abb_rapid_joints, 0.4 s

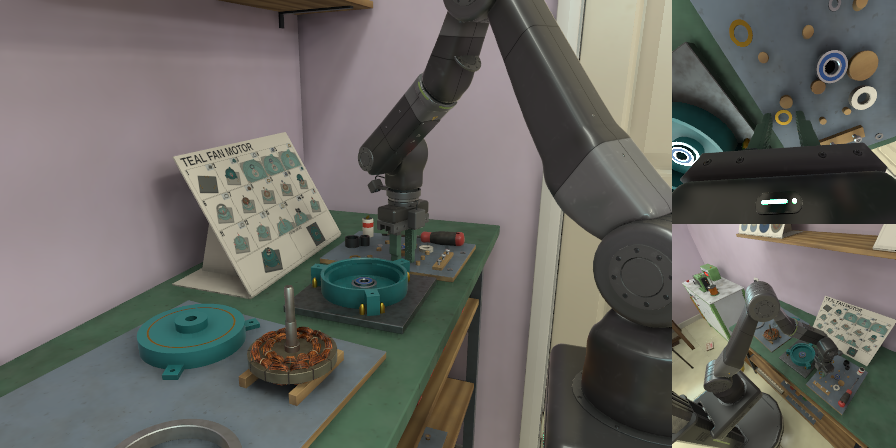R joints 32 46 84 0 50 -8, 468 -333 27, 0 -1 -100, -41 -91 0, 34. Torso joints 454. Base. Camera 187 648 403, 39 -88 -28, -92 -40 -3
MoveAbsJ [32.0,45.9,83.9,-0.3,49.8,-7.6], vmax, fine, tool0;
g_MoveTo 33.7;
Set_torso [454.1];
Set_base [0.0,0.0,0.0];

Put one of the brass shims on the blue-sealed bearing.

MoveAbsJ [31.9,46.4,83.7,-0.3,49.6,-7.6], vmax, fine, tool0;
g_MoveTo 0.0;
Set_base [-0.1,0.0,0.0];
